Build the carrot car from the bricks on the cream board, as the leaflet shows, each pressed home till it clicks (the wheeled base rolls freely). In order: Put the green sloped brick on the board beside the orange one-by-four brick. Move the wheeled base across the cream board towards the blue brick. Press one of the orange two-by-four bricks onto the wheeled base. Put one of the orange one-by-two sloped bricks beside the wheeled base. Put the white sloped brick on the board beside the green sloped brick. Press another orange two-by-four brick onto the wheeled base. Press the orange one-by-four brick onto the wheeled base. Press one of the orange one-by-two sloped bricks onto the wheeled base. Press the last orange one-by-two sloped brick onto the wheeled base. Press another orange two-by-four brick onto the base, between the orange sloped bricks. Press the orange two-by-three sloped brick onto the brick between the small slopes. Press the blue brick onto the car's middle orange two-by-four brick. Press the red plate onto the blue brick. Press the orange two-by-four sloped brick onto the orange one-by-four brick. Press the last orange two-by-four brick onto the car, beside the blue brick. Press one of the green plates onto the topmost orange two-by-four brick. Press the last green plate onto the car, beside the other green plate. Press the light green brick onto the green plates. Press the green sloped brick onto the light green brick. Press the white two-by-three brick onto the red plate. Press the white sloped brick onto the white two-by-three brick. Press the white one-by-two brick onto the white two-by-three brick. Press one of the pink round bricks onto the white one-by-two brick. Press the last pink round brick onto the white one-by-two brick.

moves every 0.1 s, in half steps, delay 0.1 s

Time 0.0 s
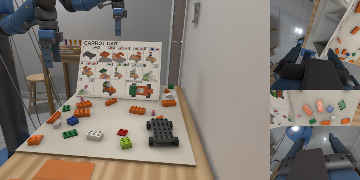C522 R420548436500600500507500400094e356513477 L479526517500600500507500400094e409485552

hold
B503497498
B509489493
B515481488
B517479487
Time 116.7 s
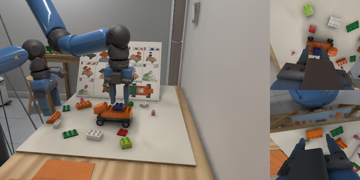C522 R422588417515599499506500600074e347544374 L488576404500600500402500520038e425525453

L508554458500510500500
L504550477
L501538492498502499500
L501522498
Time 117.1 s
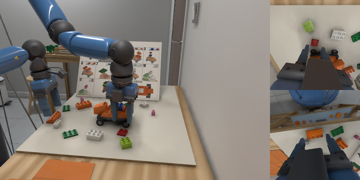C522 R422588417515599499506500600074e347544374 L490586394500600501404499529042e430517445

hold
hold
hold
hold
hold
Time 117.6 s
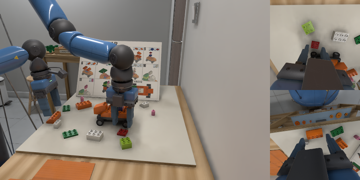C522 R422588417515599499506500600074e347544374 L490589393500600500404500529042e430517444

L500512500
L500526500
L500530500
L500530500
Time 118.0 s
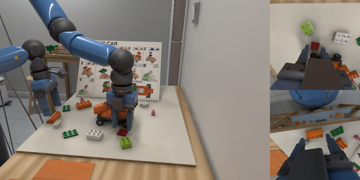C522 R422588417515599499506500600074e347544374 L490593393500600500404500529042e431516444

L498524499
L498516499
L500508500
hold
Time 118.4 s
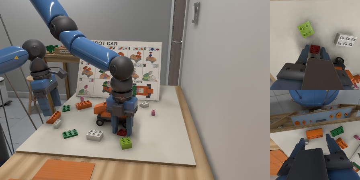C522 R422588417515599499506500600074e347544374 L490598393500600500404500529042e432514442

hold
L500500500500500500460
L500500500500500500460
L500498500500500500460
hold
L500500500500500500490
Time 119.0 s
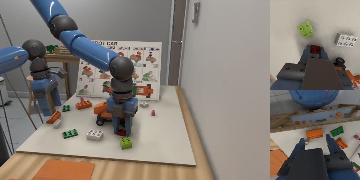C522 R422588417515599499506500600074e347544374 L490598393500600500404500529031e432513442

L500500500500500500490
L500498500500500500490
hold
hold
hold
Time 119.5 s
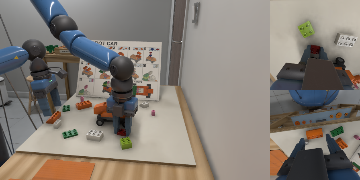C522 R422588417515599499506500600074e347544374 L490598393500600500404500529031e432513442

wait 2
L499478502
L498454504500498500500
L497434516500496500500
L492424532500494500500
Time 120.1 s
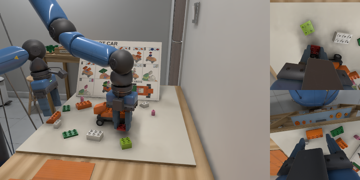C522 R422588417515599499506500600074e347544374 L490591394500600500404500528031e430516444

L488422551500488500500
L485430568499484502500
L485452572501484503500
L486478569502486501500
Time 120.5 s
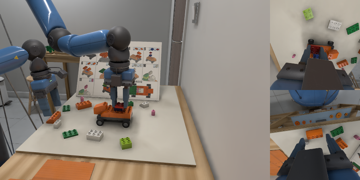C522 R422588417515599499506500600074e347544374 L487575406500600499402501519031e424526453

L489506548502490501500
L495524526502494501500
L499520508
L499506502500498500500
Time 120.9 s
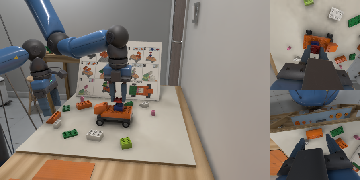C522 R422588417515599499506500600074e347544374 L485577415500600500401500513031e421530459

L500500500
hold
R500502500
R500512500500498500500 L502502501
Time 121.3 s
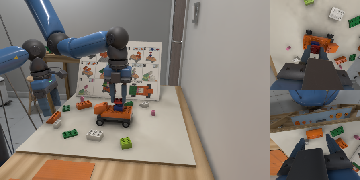C522 R422588417515599499506500600074e347544374 L486577415500600500401500512031e420530459

R498524499 L502508501500498500500
R499530497 L502510501
R500530500 L500510500
R500526500 L499506497
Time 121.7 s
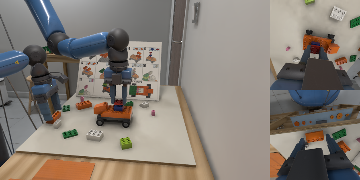C522 R422594417515599499505500600074e346543374 L486579415500600500401500511031e420530459

R498518499 L498504495
R500508500 L498508495
L499510497
L498516499
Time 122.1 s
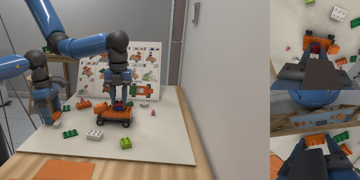C522 R422597417515599499505500600074e346543374 L486580415500600500401500511031e420530459

L499520502
R501500498
hold
hold
